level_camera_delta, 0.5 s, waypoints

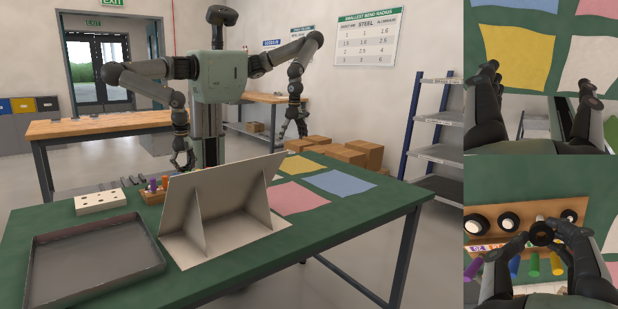R -218 445 1230, 3 100 1, 86 -3 51, 39, tips 0 -28 145, 23 17 147, 0 29 146, -23 16 146. L 311 342 1433, 0 100 0, -86 0 -51, 126, tips 0 76 145, 23 -74 147, 0 -74 147, -23 -74 147. Base. Camera 537, 0 30 95, 100 0 0

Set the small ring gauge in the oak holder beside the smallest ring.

R499512501500500500485t500511497i500495498m500495499r500496498 L500500500 B500500500
